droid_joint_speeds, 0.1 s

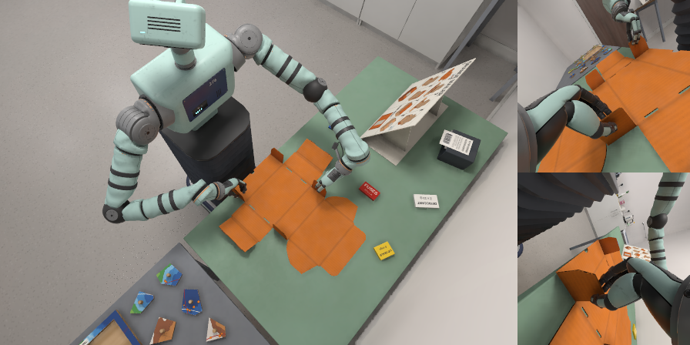R joints 16 55 -36 132 76 -57 -29, 338 -121 67, 37 14 -92, -5 99 13, 15, tips 13 26 105, 18 54 105, 4 53 105. L joints 62 31 -45 50 134 -93 -41, 546 115 68, -20 -14 -97, -3 99 -14, 13, tips 13 -25 105, 17 -50 106, 3 -50 106. Torso joints 267. Base. Camera 704 -329 1143, -31 27 -91, 72 69 -4

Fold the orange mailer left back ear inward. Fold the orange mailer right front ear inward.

[-0.01, -0.03, -0.02, -0.03, -0.03, 0.01, -0.02, 0.93, 0.002, 0.010, 0.000, 0.000, -0.014, 0.000, 0.000, -0.014, 0.001, -0.02, -0.01, 0.00, 0.00, -0.02, 0.02, -0.02, 0.96, 0.000, -0.012, 0.000, 0.000, 0.021, 0.001, 0.000, 0.017, 0.001, 0.000, 0.000, 0.000, 0.00]
